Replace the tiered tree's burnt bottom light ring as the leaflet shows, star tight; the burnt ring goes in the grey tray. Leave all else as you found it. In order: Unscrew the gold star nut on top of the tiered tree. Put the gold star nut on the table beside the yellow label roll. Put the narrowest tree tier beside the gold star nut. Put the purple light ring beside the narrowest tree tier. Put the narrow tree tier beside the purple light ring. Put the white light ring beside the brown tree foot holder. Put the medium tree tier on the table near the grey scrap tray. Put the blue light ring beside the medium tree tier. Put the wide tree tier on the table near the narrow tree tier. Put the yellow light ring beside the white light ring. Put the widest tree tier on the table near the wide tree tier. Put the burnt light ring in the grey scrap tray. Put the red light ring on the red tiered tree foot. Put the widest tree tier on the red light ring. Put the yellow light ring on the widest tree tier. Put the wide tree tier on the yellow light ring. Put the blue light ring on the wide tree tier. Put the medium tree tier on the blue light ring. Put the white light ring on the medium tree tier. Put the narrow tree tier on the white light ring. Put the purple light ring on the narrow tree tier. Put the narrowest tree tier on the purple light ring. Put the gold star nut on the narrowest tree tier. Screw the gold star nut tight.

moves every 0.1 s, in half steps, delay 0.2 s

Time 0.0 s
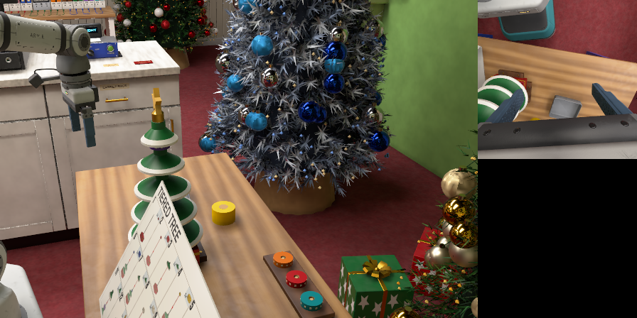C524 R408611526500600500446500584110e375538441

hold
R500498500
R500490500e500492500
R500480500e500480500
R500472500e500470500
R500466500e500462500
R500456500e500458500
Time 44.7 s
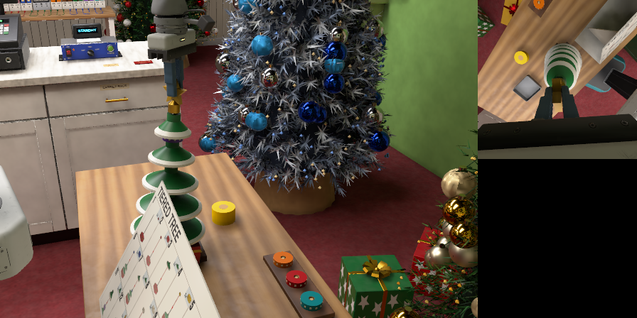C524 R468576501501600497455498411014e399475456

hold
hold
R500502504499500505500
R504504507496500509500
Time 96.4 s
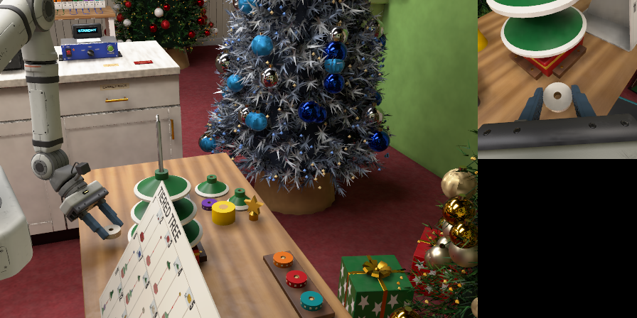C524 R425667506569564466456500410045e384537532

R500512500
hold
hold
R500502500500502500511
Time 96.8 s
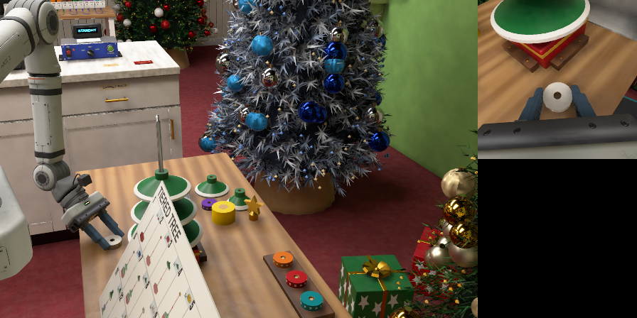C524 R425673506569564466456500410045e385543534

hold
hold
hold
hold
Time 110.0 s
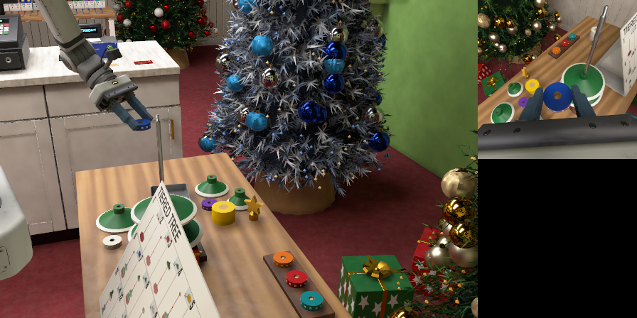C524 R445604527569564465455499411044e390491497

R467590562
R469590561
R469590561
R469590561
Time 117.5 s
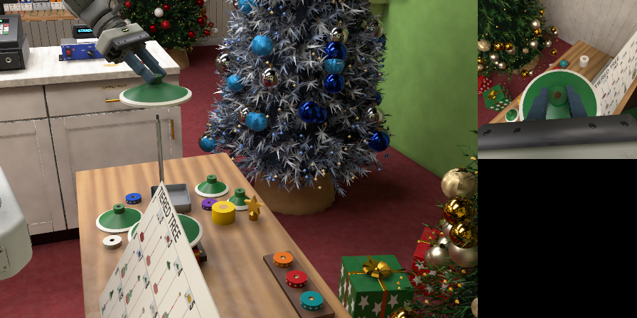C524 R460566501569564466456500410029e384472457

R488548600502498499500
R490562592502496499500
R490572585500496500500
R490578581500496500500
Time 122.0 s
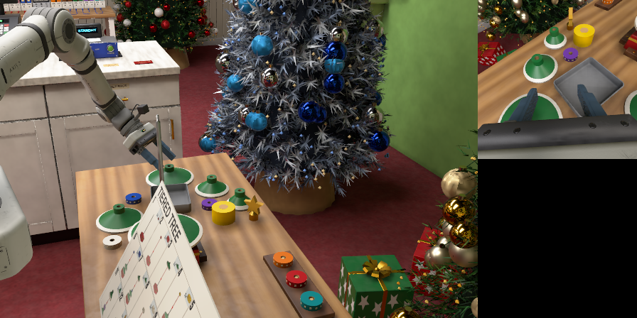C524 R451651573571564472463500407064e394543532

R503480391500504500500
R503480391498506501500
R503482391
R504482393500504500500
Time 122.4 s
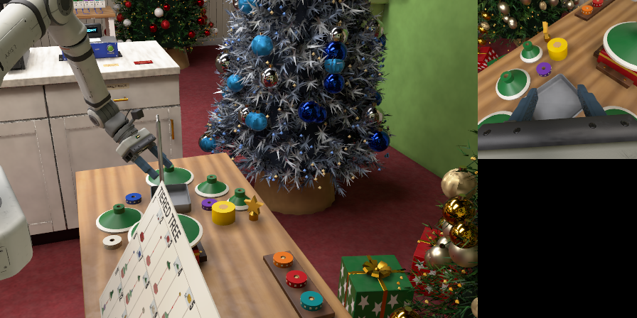C524 R451647551570564470461500408064e397528526

R504480393499504498500
R504480393
R504480393498504501500
R505482392
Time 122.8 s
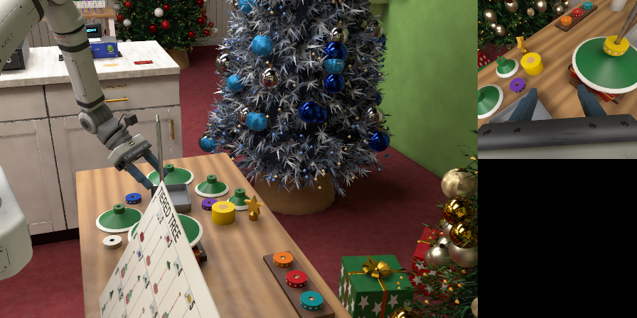C524 R451644531570564469459500409064e399520521

R505482392500504500500
R509488399499504498500
R519498412
R532512429
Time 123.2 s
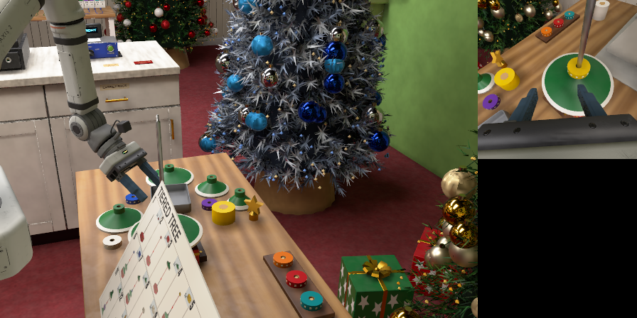C524 R451640506569564467457500410064e404511513

R541526452500502500500
R539528472
R530522484
R518512491
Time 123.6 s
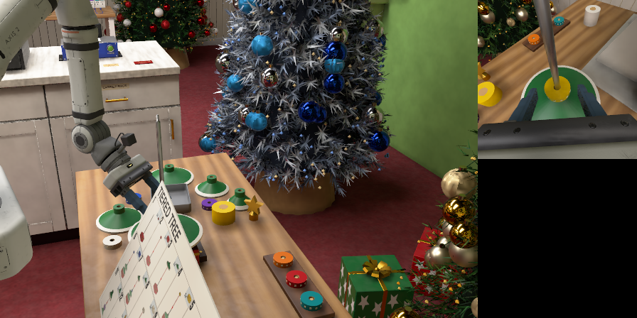C524 R457644495569564466456500410064e412513511

hold
hold
hold
hold
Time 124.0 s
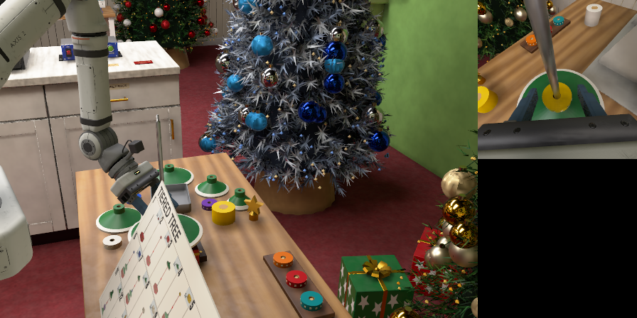C524 R461646494569564466456500410064e417516510

R500500500500500500460
R500500500500500500460
R500500500500500500460
R500498500500500500460
R500498500500500500460
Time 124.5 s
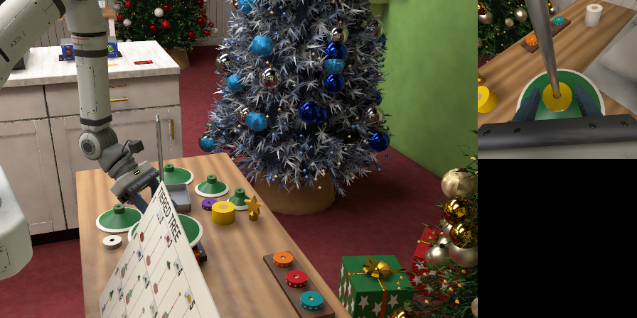C524 R461646494569564466456500410047e417516510

R500500500500500500490
R500498500500500500490
R500484500500500500490
R500462500
R499434498
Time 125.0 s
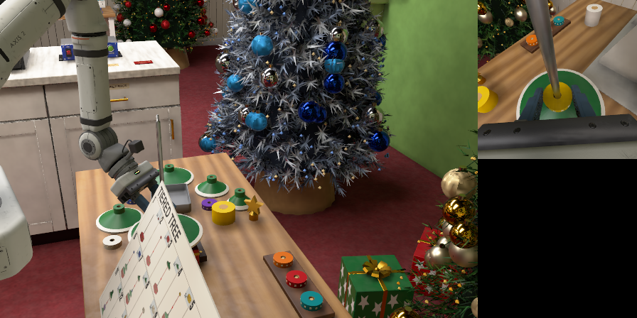C524 R461646494569564466456500410045e417515510

R500412500
R500400500
R499398498
R500398500
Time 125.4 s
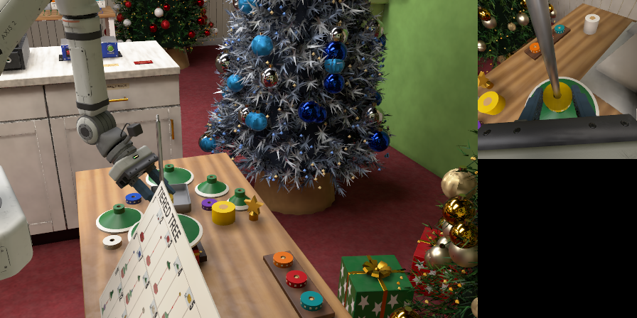C524 R461631494569564466456500410045e410500499

R500398500
R500396500
R500396500
R502398499
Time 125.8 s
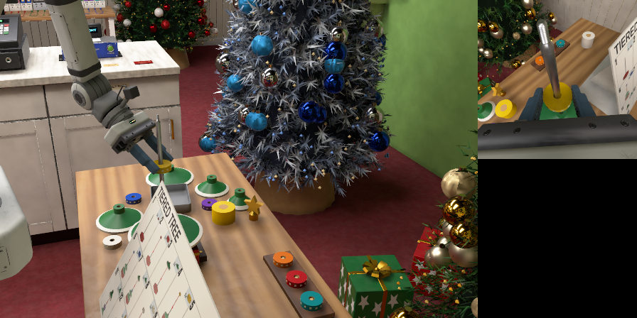C524 R461612494569564466456500410045e403488487

R502398499
R500398500
R495402499
R479422496498502501500
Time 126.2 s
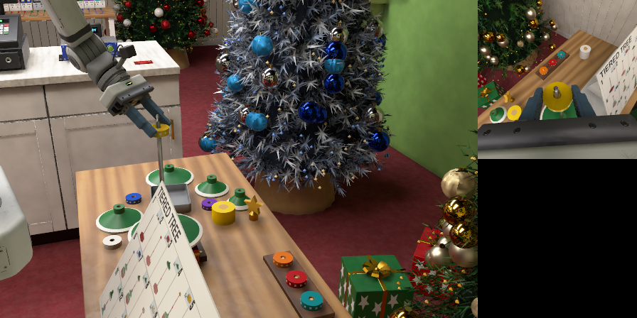C524 R461591494569564466456500410045e393477469

R460450491
R444492489500504500500
R436530487500506500500
R443566490500508500500
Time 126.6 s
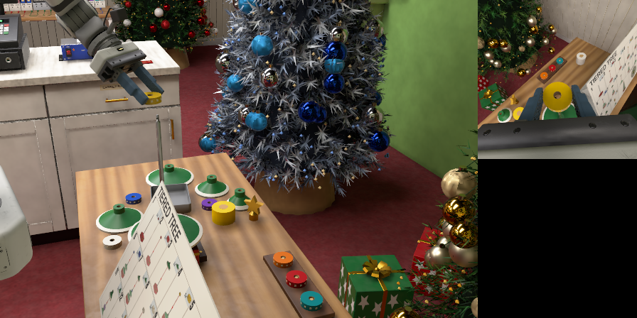C524 R455574493569564466455500411045e383472455

R451592492500510500500
R460606491500510500500
R464608491498508501500
R467608492501508502500
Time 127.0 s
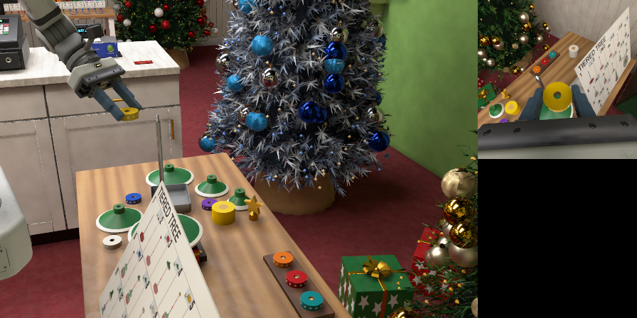C524 R444586491567564462451500413045e384474463

R468610493501508502500
R468610493501508502500
R466610494500506500500
R468608493500508500500
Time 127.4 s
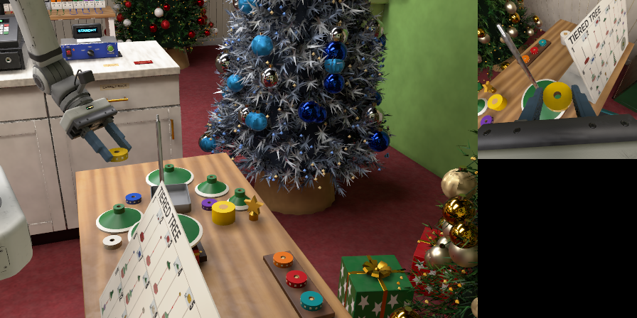C524 R436612489564564457445500417045e391488492

R468608493501508502500
R470608492501508502500
R471606494501506502500
R474602495501506502500
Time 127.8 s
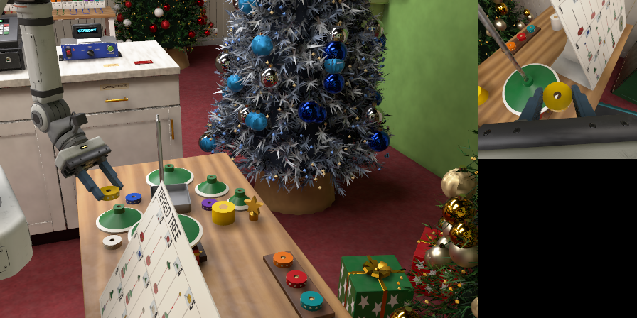C524 R430635488562564454440500420045e392508514

R478600494501504502500
R484598496501504502500
R489592497
R495578499
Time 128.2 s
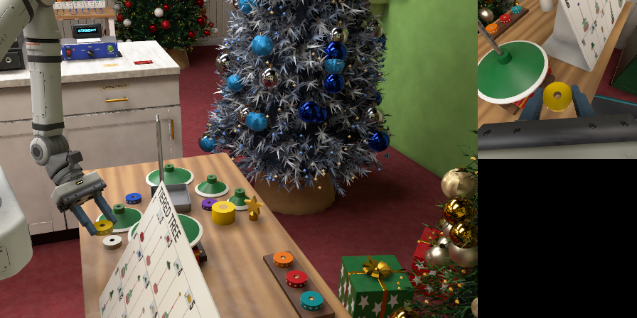C524 R425654487560564452437500422045e391524525

R499560498
R500540500
R500524500
R498512501
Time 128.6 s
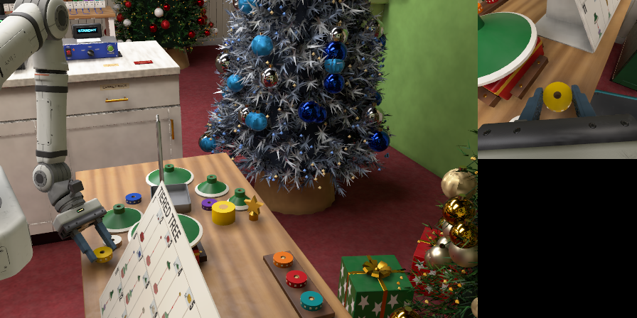C524 R424670487559564451436500423045e391542532

hold
R500502500500500500500
hold
R500502500500500500510
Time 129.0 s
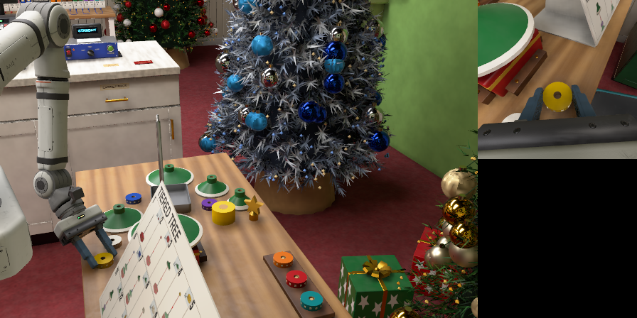C524 R424673487559564451436500423045e391545533

hold
hold
hold
hold
hold
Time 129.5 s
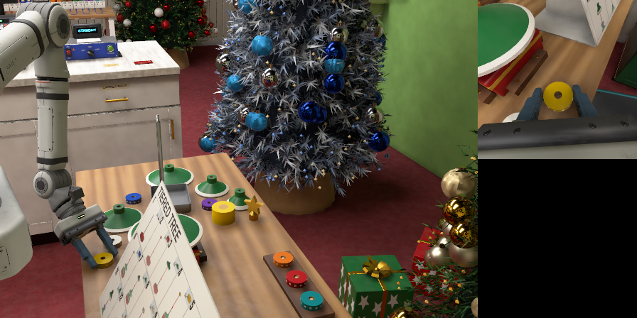C524 R424673488560564451437500423053e391545533

R500500496501502502507
R500488496
R499470494
R499446498500500500500
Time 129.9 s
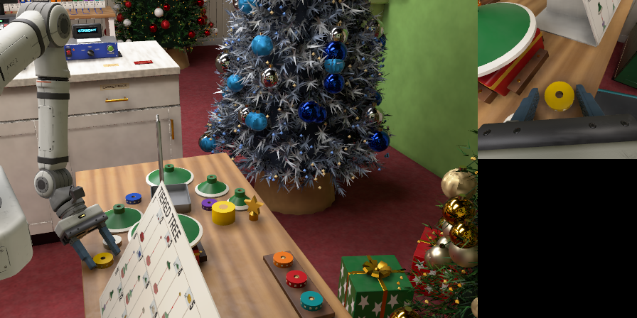C524 R424673487559564451436500423060e392544533

R501428502
R514424508500496500500
R532428514500492500488
R555440525497486499500
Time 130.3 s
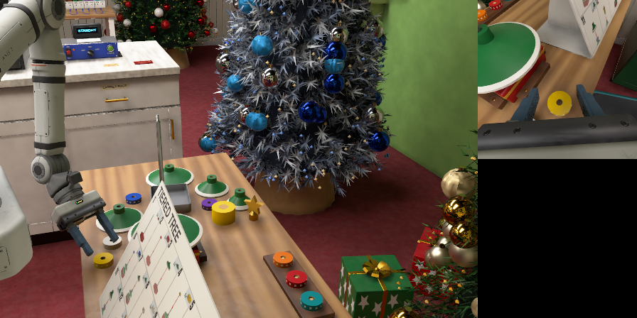C524 R424662487559564452437500423060e391534530

R574448535499482498500
R586456539500480500500
R587462536500480500500
R584474527499482498500
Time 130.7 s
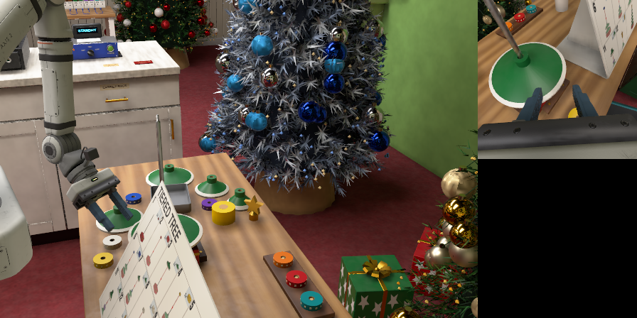C524 R439648494564565459447500415048e401518519

R579490516501486497500
R567512499502492499500
R553526487500496500500
R536524486
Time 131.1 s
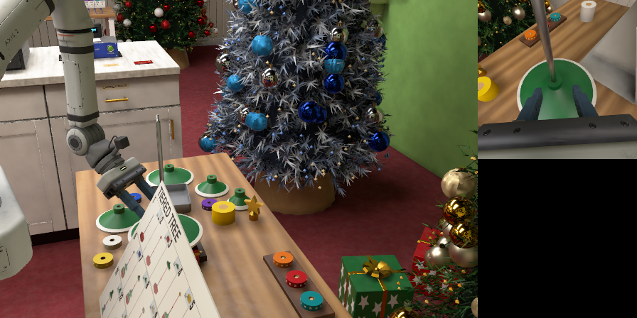C524 R455646496568564466455500411048e412516513

R523516488
hold
R503502498
R500500500
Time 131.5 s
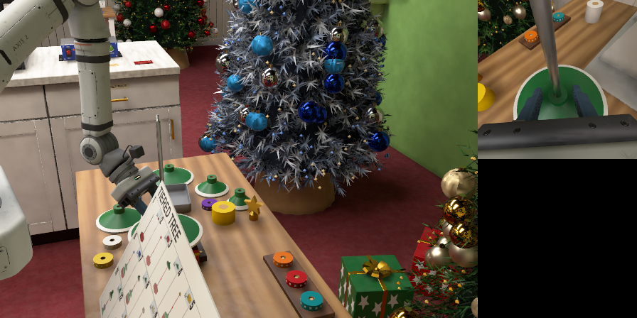C524 R461650494569564466455500410048e418520512

hold
R499500498500500500460
R498500501500500500460
R498500501500500500460
R500500500500500500462
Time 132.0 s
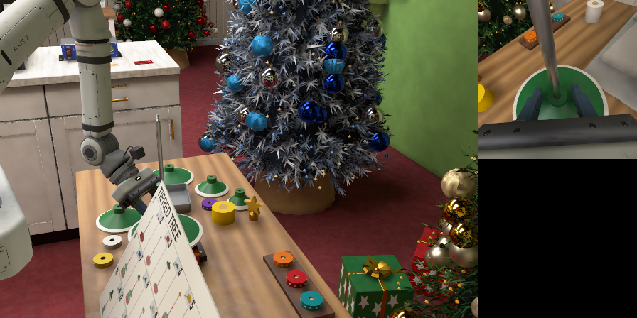C524 R461650494569564466456500410047e418520512

hold
hold
R500496500
R500482500
R502462499
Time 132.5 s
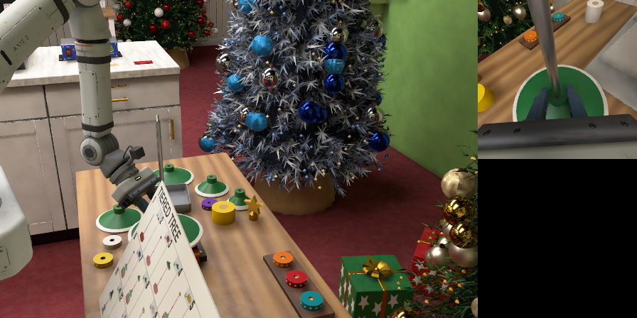C524 R461650494569564466456500410029e418520512

R502432499
R500408500
R500394500
R502394499
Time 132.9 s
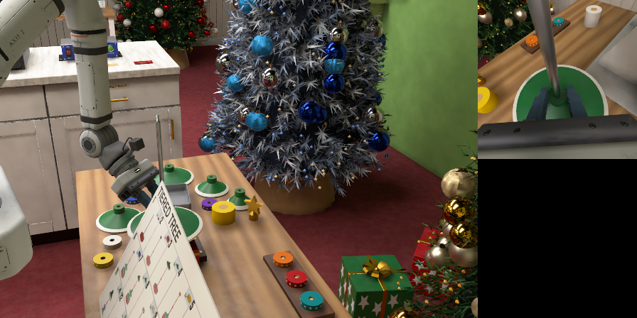C524 R461643494568564466455500410029e416512508

R502394499
R500392500
R500392500
R500394500
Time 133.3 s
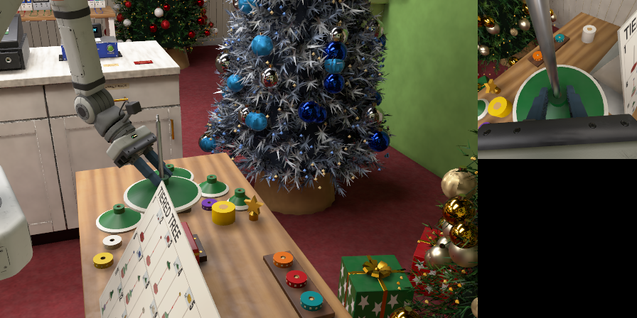C524 R461618494568565466456500410029e405490489

R500394500
R500394500500500500500
R500394500
R500394500
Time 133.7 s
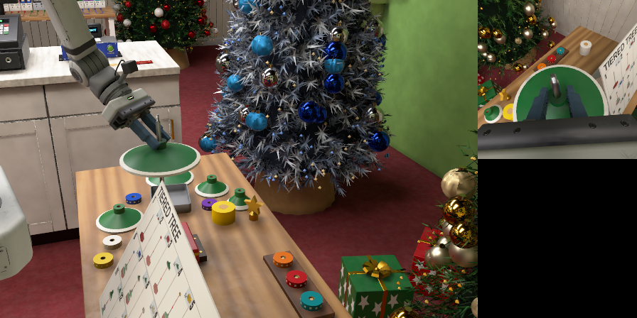C524 R461599494569564466456500410029e397480475

R500398500
R497404507
R482428529
R467452554
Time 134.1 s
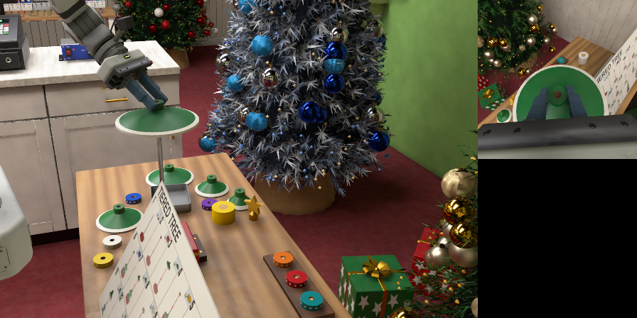C524 R461577494568565466456500410029e386473458

R452478580
R443496592
R440518594
R443538592
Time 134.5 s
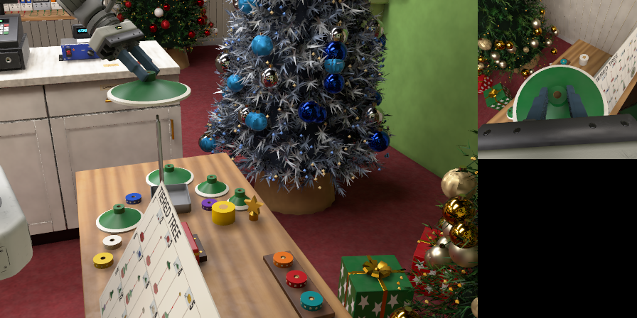C524 R453566506569564466456500410029e383473460

R446556586
R451570581
R454578574
R456584571
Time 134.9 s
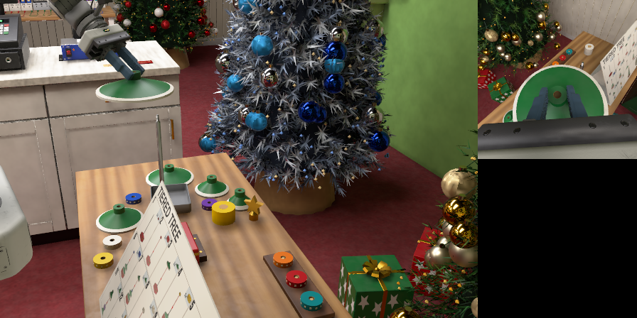C524 R443572523569564466456500410029e383477473

R457586568
R457584568
R456584571
R457584568
